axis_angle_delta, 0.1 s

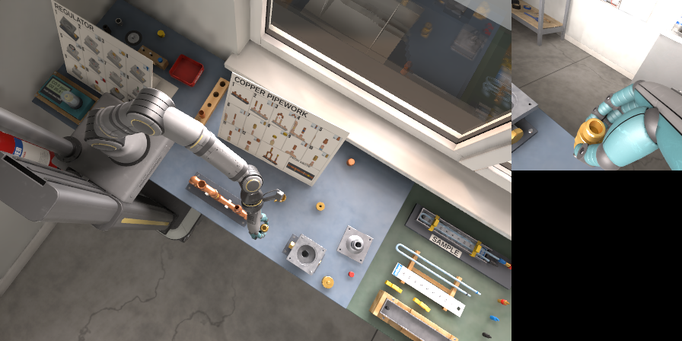R 70 -535 163, 8 -42 -90, -98 -19 0, 21, tips 13 22 104, 18 57 105, 4 56 106. Base. Camera 38 -504 1176, 17 9 -98, 53 -85 2

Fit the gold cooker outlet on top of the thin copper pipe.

position: -0.5 4.4 5.1; rotation: 0.00 -0.01 1.00 6.0; gripper: 0.6; thumb: 0.1 0.6 -0.2; index: 0.0 -0.4 -0.1; middle: 0.0 -0.3 -0.1
base: 0.0 0.0 0.0
